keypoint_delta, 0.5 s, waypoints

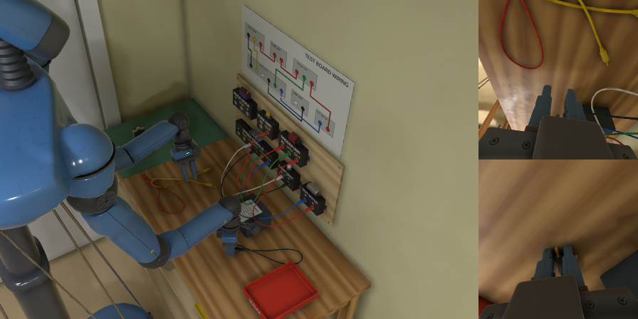R -26 1425 1076, 0 100 0, 5 0 100, 17. L -180 1318 1333, 14 96 -26, 88 0 48, 22. Base. Camera 1437, 0 68 73, 100 0 0

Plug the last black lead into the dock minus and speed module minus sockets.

R500500499501501517499501484 L500500500 B500500500
